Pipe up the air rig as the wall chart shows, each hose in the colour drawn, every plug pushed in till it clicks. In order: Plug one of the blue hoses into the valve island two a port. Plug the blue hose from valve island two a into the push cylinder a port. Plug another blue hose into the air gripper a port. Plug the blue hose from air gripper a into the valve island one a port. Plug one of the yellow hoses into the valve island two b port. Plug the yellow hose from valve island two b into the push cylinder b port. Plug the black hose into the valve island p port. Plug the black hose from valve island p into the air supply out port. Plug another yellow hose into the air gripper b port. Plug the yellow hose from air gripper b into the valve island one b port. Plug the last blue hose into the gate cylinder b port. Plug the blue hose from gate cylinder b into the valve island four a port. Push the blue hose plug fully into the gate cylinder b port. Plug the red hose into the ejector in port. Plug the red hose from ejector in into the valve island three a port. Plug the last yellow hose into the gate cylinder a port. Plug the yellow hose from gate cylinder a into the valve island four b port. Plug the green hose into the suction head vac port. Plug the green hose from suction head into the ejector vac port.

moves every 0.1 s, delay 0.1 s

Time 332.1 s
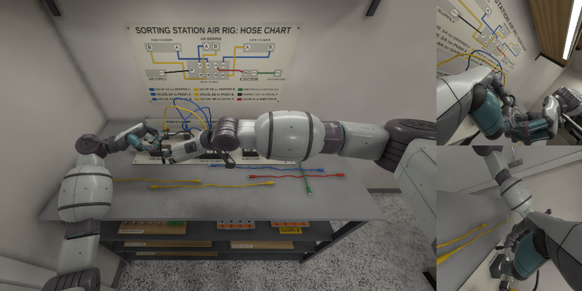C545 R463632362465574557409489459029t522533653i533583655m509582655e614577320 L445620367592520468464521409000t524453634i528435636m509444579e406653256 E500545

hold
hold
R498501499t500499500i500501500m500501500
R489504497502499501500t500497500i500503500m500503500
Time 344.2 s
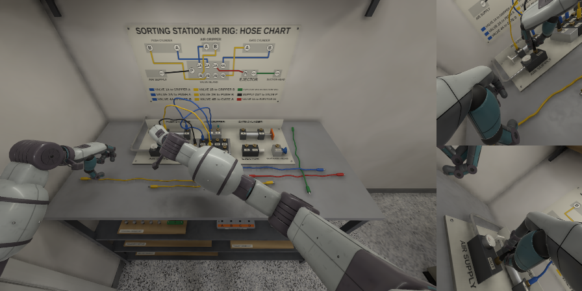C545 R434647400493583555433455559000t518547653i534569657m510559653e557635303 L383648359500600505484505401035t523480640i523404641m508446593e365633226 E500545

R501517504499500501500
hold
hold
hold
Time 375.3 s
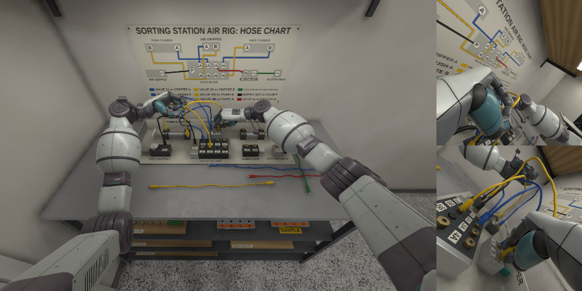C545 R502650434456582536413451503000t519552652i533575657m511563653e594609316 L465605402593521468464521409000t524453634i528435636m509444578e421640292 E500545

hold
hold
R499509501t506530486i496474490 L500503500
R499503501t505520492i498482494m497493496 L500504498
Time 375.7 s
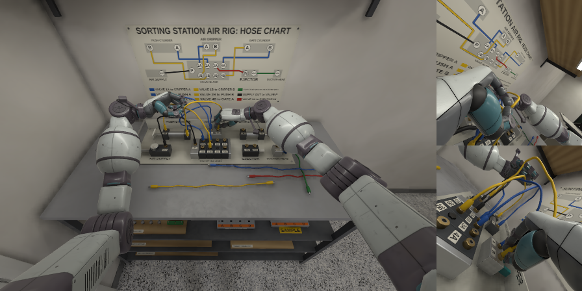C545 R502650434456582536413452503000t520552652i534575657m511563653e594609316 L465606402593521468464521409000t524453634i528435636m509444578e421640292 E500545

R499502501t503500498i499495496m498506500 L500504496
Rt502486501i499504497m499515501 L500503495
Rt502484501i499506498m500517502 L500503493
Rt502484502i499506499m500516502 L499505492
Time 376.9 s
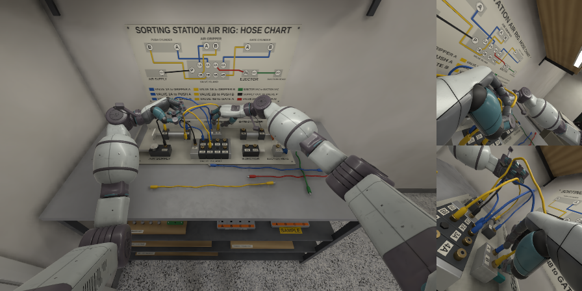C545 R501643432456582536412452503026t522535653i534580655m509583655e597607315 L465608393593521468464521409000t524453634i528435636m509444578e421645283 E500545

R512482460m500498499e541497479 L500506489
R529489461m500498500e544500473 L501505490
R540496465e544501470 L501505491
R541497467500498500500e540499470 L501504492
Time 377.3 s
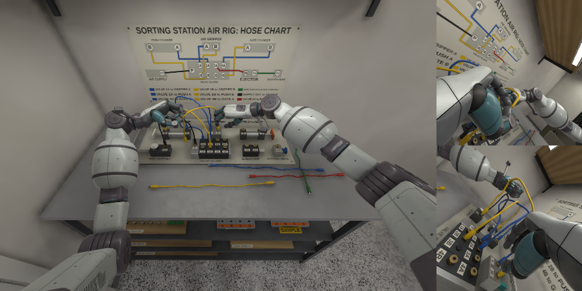C545 R507635417457583537412453503024t522535653i534580655m509580654e614604308 L465609390593520468464520409000t524453634i528435636m509444578e420647280 E500545

R531499467502495497500e533496475 L500505492
R517497466506491493500 L500503493
R505498462508489490500 L499503493
R500498459508488488500 L499504493
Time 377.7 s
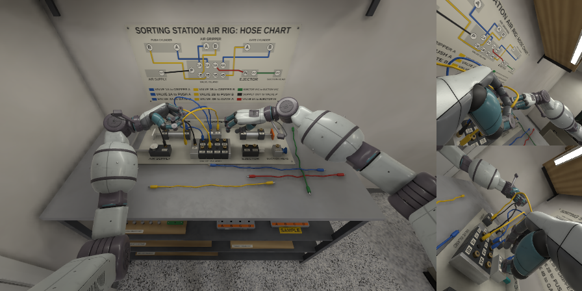C545 R518633403459583539409459493024t522535653i534580655m509580655e628602297 L465610386593521468464520409000t524453634i528435636m509444578e420649277 E500545

R498497457509488488500e520485489 L500503493
R499496457509488488500e519484490 L500503493
R498497457509488488500e517485491 L500503493
R495496460509488489500e512487494 L500503494
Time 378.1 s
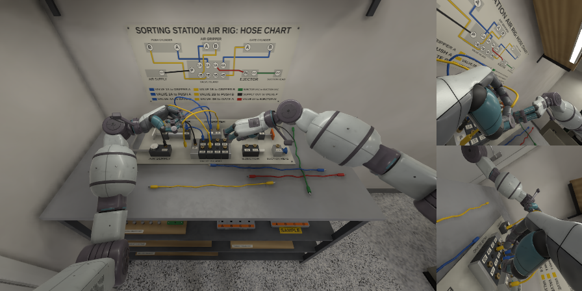C545 R518631386467583545406477474024t522535653i534580655m509580655e637596292 L465611383593520468464520409000t524453634i528435636m509444578e420650274 E500545

R485496465507490491500e505490500 L500502494
R474497470505492492500 L499502495
R460497480503495495500 L499503495
R452496489 L499502496
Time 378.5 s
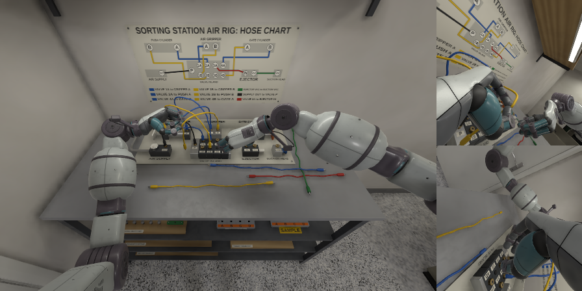C545 R511630372472582550408492461024t522535653i534580655m509580655e640592292 L465612381593521468464520409000t524453634i528435636m509444578e420652272 E500545

R451497495 L500502496
R456497497 L500502496
R464497497 L500502496
R473498497e482502515 L500501496
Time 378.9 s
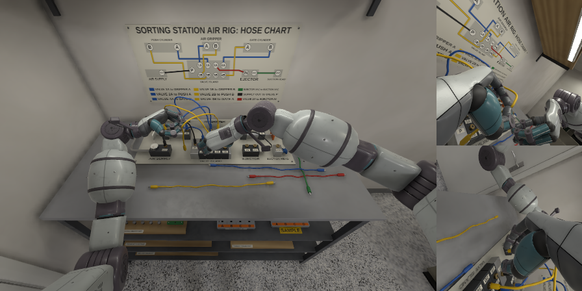C545 R492628370472582549409493460024t522535653i534580655m509580655e629595301 L465612379593520468464520409000t524453634i528435636m509444578e420652270 E500545

R485500498
hold
hold
R500500500
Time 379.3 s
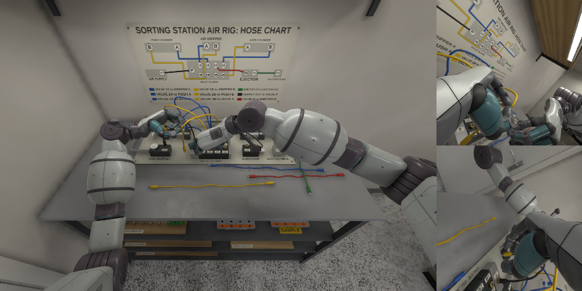C545 R486627369472582550409493460024t522535653i534580655m509580655e624596305 L465613378593520468464520409000t524453634i528435636m509444578e420653269 E500545

hold
L500501500
hold
hold
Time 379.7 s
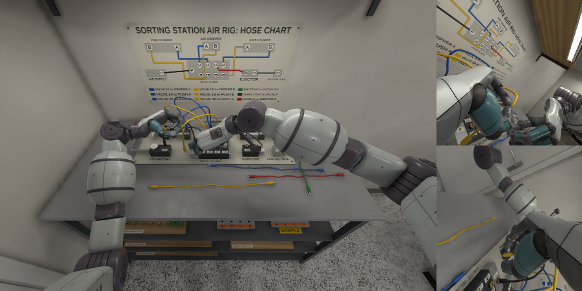C545 R486627369472582549409493460024t522535653i534580655m509580655e624596305 L465613378593520468464520409000t524453634i528435636m509444578e420653269 E500545

hold
hold
hold
hold
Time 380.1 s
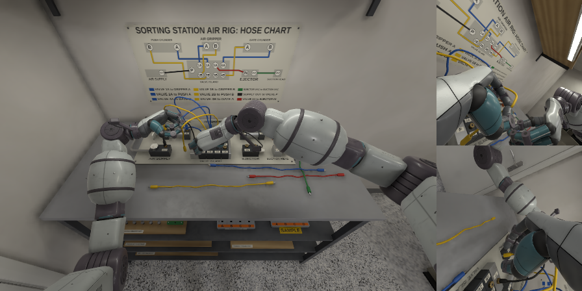C545 R486627369472582549409493460024t522535653i534580655m509580655e624596305 L465613378593520468464520409000t524453634i528435636m509444578e420653269 E500545

hold
hold
hold
R491503500502500501500t500497500i500504500m500504500
R481507501503500502500t500495500i500506500m500506500
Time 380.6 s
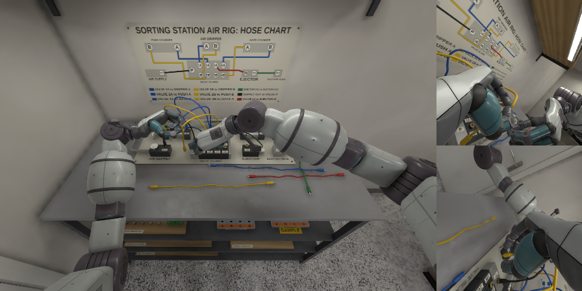C545 R486627369472582549409493460024t522535653i534580655m509580655e624596305 L465613378593520468464520409000t524453634i528435636m509444578e420653269 E500545

R472510502505500503500i500505500
R469511504506500503500 L499500500
R469513506506500503500
R471514510506500503500
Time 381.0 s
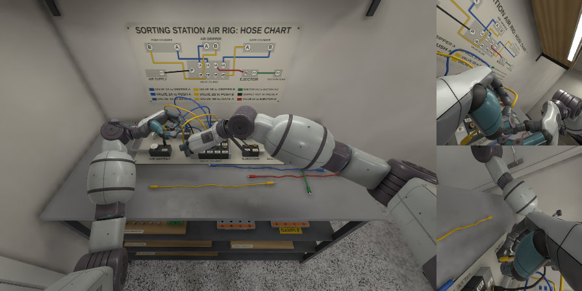C545 R476631370469578554409492459034t522531653i534585655m509586655e617601307 L465613378592520468464520409000t524453634i528435636m509444578e420653269 E500545

R477515515505500502500
R482515520
R488514522
R491512520
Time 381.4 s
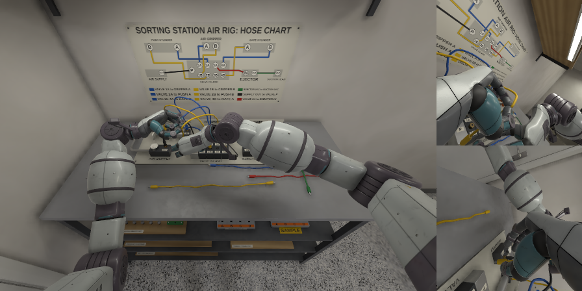C545 R466636376467574559409492459035t522531653i534585655m509586655e608606310 L465613378592520468464520409000t524453634i528435636m509444578e420653269 E500545

R494510516
R496507511
R498504506
hold
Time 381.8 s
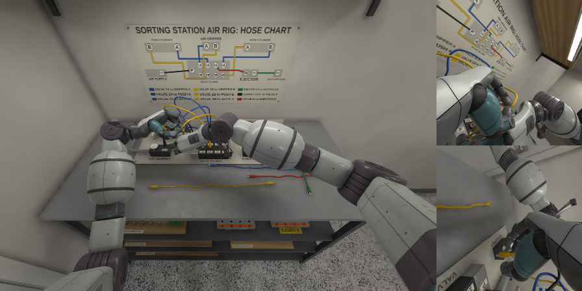C545 R463641383467574559409492459035t522531653i534585655m509586655e603607312 L465613378592520468464520409000t524453634i528435636m509444578e420653269 E500545

hold
hold
R500500500500500498500t500504500i500497500m500496500
R500500501500500497500t500505500i500495500m500495500
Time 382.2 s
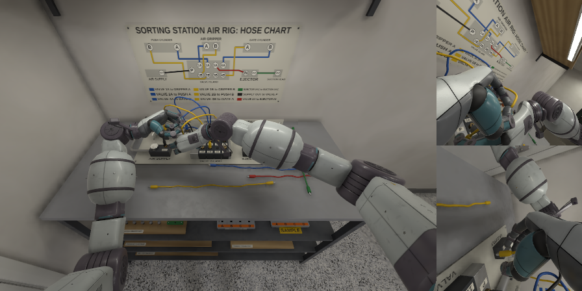C545 R463641384467574559409492459035t522531653i534585655m509586655e603607312 L465613378593520468464520409000t524453634i528435636m509444578e420653269 E500545

R499500501t500505500m500495500
Rt500504500i500495500m500495500
Rt500504500i500495500m500495500
Ri500495500m500495500
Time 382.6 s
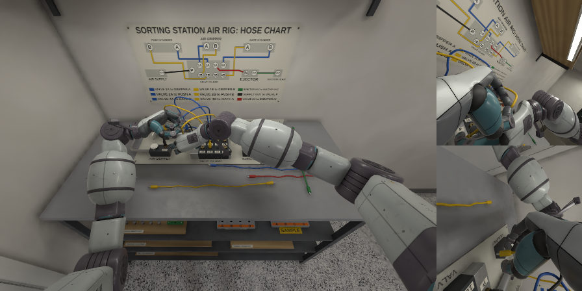C545 R463641384469575559409494459024t522536653i534580655m509580655e602606313 L465613378593520468464520409000t524453634i528435636m509444578e420653269 E500545

Rt499504500i500495500m500495500
Rt499504500i500495500m500495500
Rt500504500i500495500m500495500
Rt500504500i500495500m500494500
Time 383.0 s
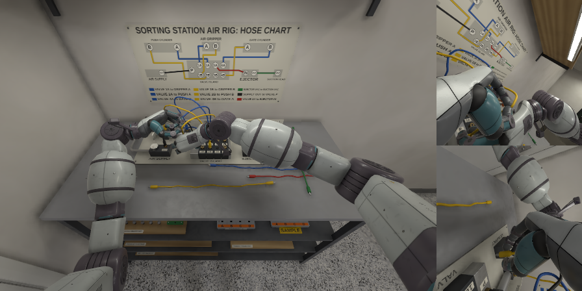C545 R463641384469575559409494459013t521540653i534574655m509574655e602606313 L465613378593520468464520409000t524453634i528435636m509444578e420653269 E500545

Rt500504500i500494500m500494500
Rt500499500i500500499m500494500
Rt501505499i499497499m500498499
Rt502514495i498493497m499496497
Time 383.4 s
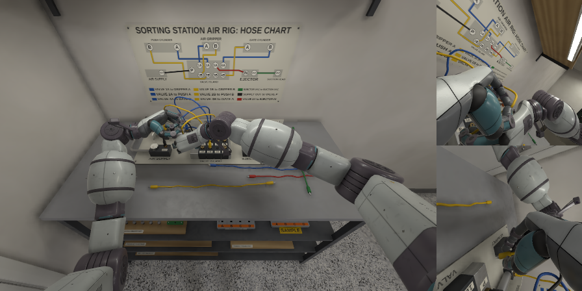C545 R463641384469575559409494459006t521542654i534570655m509567655e602606313 L465613378593520468464520409000t524453634i528435636m509444578e420653269 E500545

Rt503523492i498489496m499493495
Rt503522492i497487495
Rt505520493i497485495m500495497
Rt506518494
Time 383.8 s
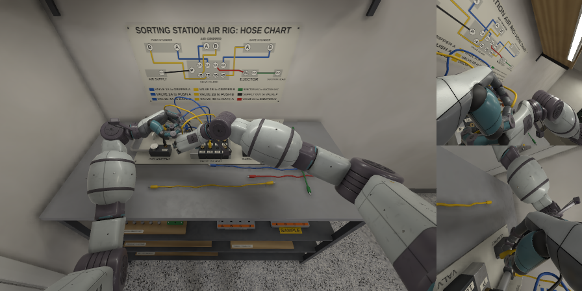C545 R463641384469575559409494459000t519548652i534572655m508562651e602606313 L465613378593520468464520409000t524453634i528435636m509444578e420653269 E500545

Ri497484494
Rt505520493i497485495m499496498 Lt504477486i505521485
Lt502487493i502511492m500501503
L499500500t500509503i498488503m500502509
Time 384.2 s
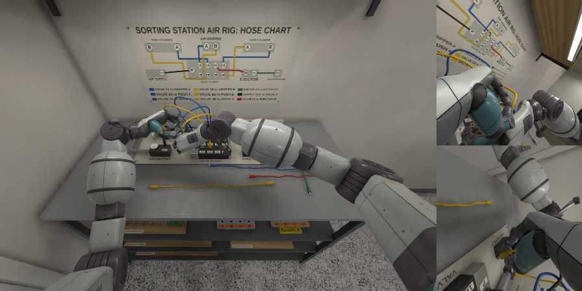C545 R463641384469575559409494459000t519548652i535571655m508561651e602606313 L465613378593520468464520409000t523453634i528435636m509444578e420653269 E500545

Lt498522505i494471505m500501508
L499499500t497525505i493467505m500502510
L499499501t497520503i492472502m500500507
Rm500495498 L497499501t499510501i497490500
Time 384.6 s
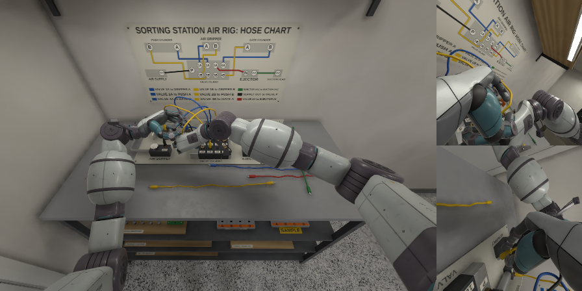C545 R463641384469575559409494459000t518549652i536571656m508562651e602606313 L465613378593520468464520409022t523470639i525411641m509446588e420653269 E500545

L490499500t500504501i499500500
L482499500i500505500
L471498500t501501500
R500499500500501500500 L463497499t501500500i500502500
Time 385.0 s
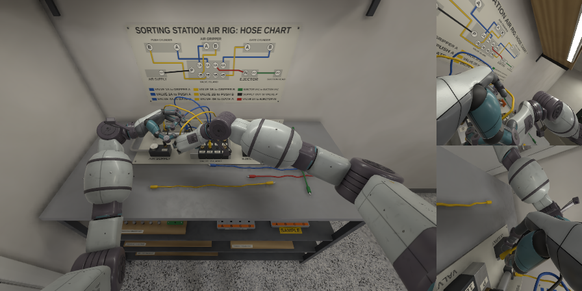C545 R463641384469575559409494459000t518549652i536571656m508561652e602606313 L461612378593520468464520409036t522480640i523402641m509446592e418652269 E500545

R502499499499505501500 L457498496500499502500
R505498498497510502500 L456501492500498504500
R507497498496514503500 L465503489500496509500
R508495497495516503500 L478503487501493515500e476497483
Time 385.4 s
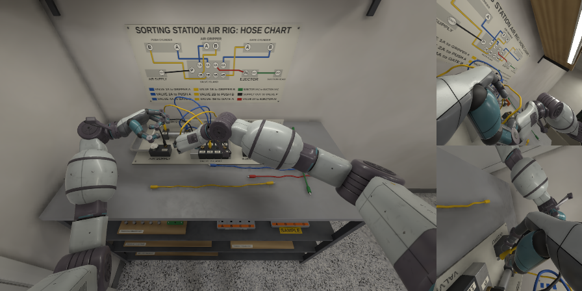C545 R464641384472575559406492466000t518549652i536571656m508561652e603607312 L445612377592523470465519408035t523480640i523404641m509446592e408649268 E500545

R509495497495518503500 L486503486501492518500e477498480
R509495497495518504500 L487505485501492519500e476498477
R508496498495518504500 L487508484500492519500
R508495499495518504500 L487508483501491518500
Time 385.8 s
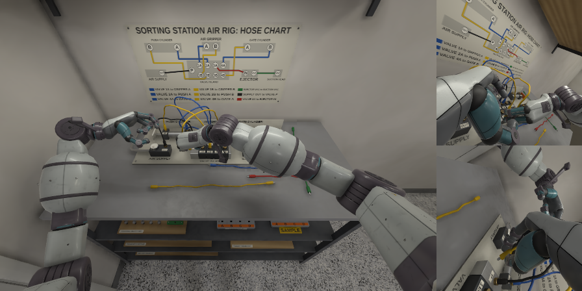C545 R468639383482579559402486490000t518549652i536571656m508561652e603614307 L436615372587544479471513405035t523480640i523404641m509446592e398649260 E500545

R508495498495519504500 L488508483501491518500
R509496498494519503500 L489509483501492518500
R509495498495519503500 L489508484501492518500
R509495499495518503500 L488510485501492518500
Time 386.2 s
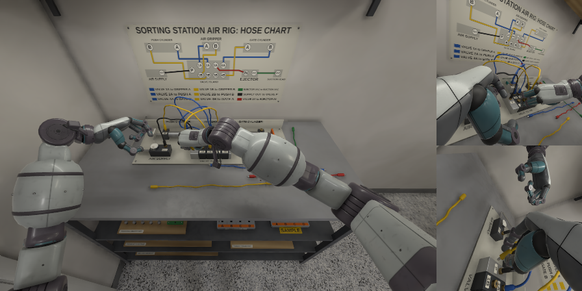C545 R472638382493583555403480517000t518549652i536571656m508561652e601622302 L431619365575566490481507402035t523480640i523404641m509446592e389647249 E500545

R508497499495518504500 L487513484501492518500
R508496500495518504500e487513494 L484515484501492518500e486496475
R506497500494519503500 L479523482500491519500e488497470
R506497502494519503500 L474528481500491518500e489498466
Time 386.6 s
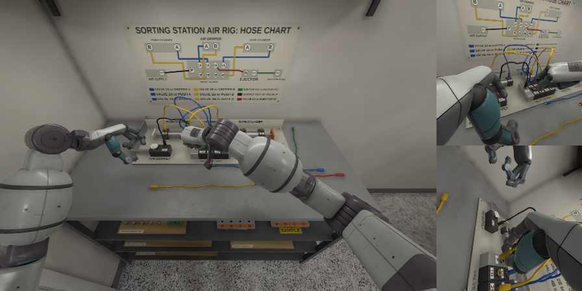C545 R476636381501587549412477543000t518549652i536571656m508561652e596629298 L424625359556583499491505400035t523480640i523404641m509446592e382645239 E500545

R505499502495518503500 L473530482501492517500
R506501503495518503500 L476529484501494515500
R508500509496516502500 L481522488501495513500
R510504516496513501500 L486518491500496510500
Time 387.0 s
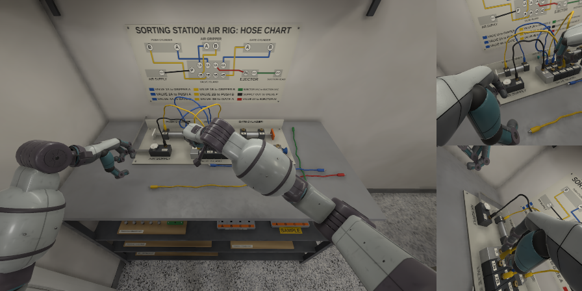C545 R479635382507591540428477566000t518549652i536571656m508561652e589634296 L413637352535594505502505400035t523480640i523404641m509446592e378644225 E500545

R508510524498507501500 L492511496500497506500
R505515529
R503514528
R501511521
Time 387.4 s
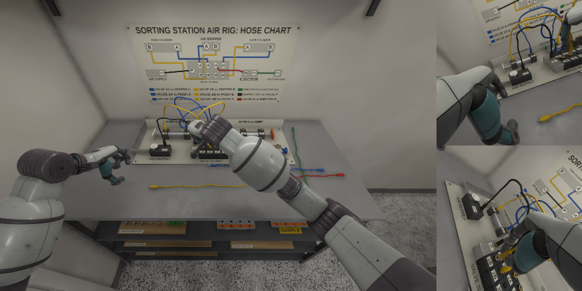C545 R482639391510593535437479575000t518549652i536571656m508561652e585634297 L408642350526596507506506400035t523480640i523404641m509446592e378644220 E500545

R499506511500500500500
L500500499
hold
hold
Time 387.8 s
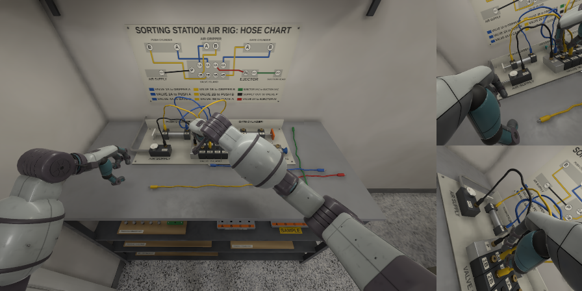C545 R482642396510593535437479575000t518549652i536571656m508561652e584633298 L409642350526596507506506400035t523480640i523404641m509446592e378644220 E500545

hold
hold
hold
L501499500
hold
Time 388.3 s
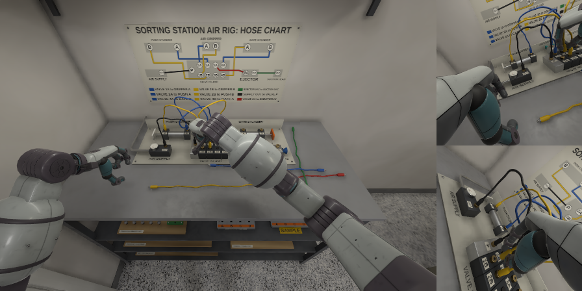C545 R482642396510593535437479575000t518549652i536571656m508561652e584633298 L409642349526596507506506400035t523480640i523404641m509446592e378644220 E500545

hold
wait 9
R500501499501500500500
R500503497505500500500
R500505496508500501500
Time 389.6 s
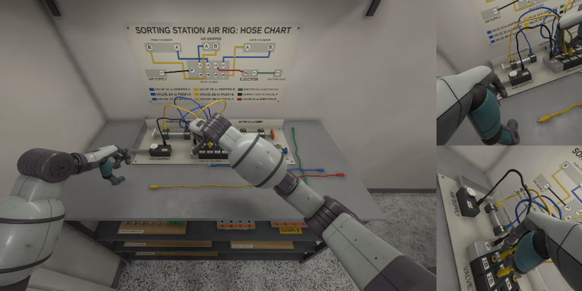C545 R482642396510593536437478575000t518549652i536571656m508561652e584634298 L409642350526596507506506400035t523480640i523404641m509446592e378644220 E500545

R500506495509500501500
R500505495510500501500
R500506495509500501500
R500505498
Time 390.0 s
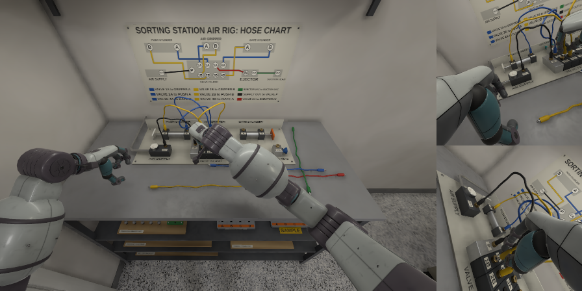C545 R482644395509588546437469571000t518549652i536571656m508561652e586638292 L409642350526596507506506400035t523480640i523404641m509446592e378644220 E500545

R500503502502500500500
R499502504
R499503503
R500502503
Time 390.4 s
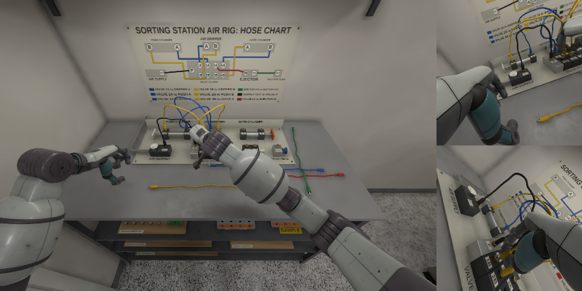C545 R482645395509586551437465570000t518549652i536571656m508562652e587639290 L409642350526596507506506400035t523480640i523404641m509446592e378644220 E500545

R501501503 L500500500
R500501503
R500502503
R500502503
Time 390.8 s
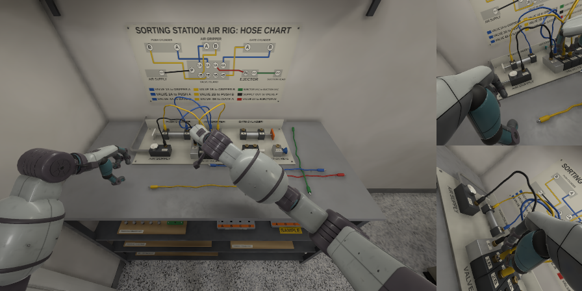C545 R482646396509586551437465570000t518549652i536571656m508562652e586639290 L409642350526596507506506400035t523480640i523404641m509446592e378644220 E500545

R500502503
R500503503
R500500500
R501500499
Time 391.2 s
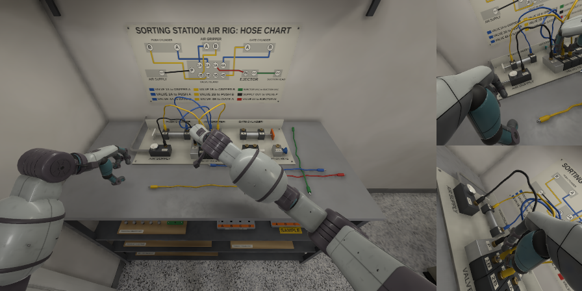C545 R482646398509586551437465570000t518549652i536571656m508562652e586639291 L409642350526596507506506400035t523480640i523404641m509446592e378644220 E500545

hold
hold
hold
hold
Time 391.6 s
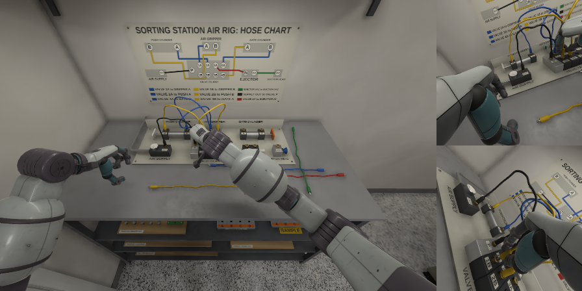C545 R482646397509586551437465570000t518549652i536571656m508562652e586639290 L409642350526596507506506400035t523480640i523404641m509446592e378644220 E500545

R500502501
R500503502
R501503502
R501504502
